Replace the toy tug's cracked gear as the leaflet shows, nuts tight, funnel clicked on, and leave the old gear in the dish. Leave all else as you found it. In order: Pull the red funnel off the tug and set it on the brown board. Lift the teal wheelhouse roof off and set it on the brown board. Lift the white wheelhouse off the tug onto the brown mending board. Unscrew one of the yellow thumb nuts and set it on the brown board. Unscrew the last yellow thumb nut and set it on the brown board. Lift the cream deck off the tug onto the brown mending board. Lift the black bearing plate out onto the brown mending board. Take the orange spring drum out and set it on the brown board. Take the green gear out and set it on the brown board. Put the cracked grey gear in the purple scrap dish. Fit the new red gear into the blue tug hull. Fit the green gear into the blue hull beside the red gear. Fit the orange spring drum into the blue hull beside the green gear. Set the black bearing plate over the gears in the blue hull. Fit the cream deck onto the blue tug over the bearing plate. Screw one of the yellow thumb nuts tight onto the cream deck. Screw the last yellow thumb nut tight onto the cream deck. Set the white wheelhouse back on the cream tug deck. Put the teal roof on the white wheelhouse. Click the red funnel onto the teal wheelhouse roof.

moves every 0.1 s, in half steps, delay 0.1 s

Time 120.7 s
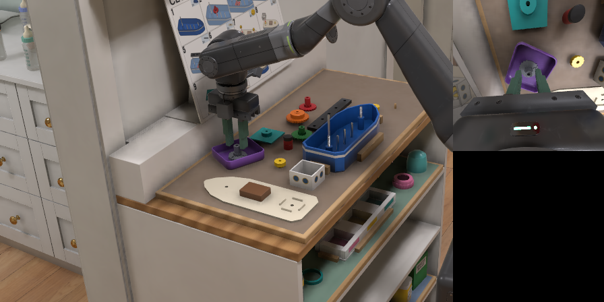C528 R491699641500600500582500443028e557600590

R528482535
R547488556
R560492575
R564492582
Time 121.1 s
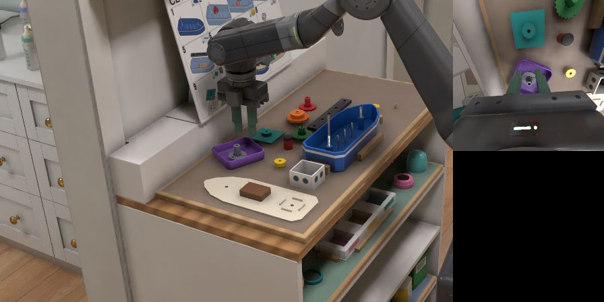C528 R500697652500600500582500443028e561599595

R566494583
R566494583
R566496583
R566496583
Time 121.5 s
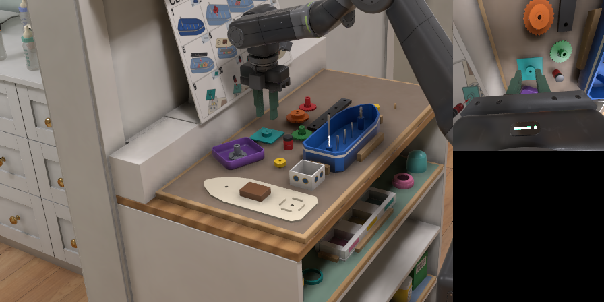C528 R513696670500600499582500443028e566600604

R567498584
R567496584
R567498581
R564500579
